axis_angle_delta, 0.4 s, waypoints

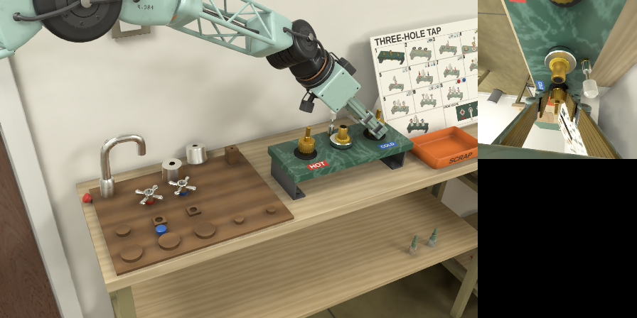R 1322 215 109, 71 -6 -70, 8 100 0, 43. Camera 588 -576 720, 35 74 -57, 91 -42 1

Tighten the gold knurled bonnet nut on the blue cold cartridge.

position: 2.5 0.0 0.0; rotation: 0.62 0.77 -0.14 0.3; gripper: 4.2
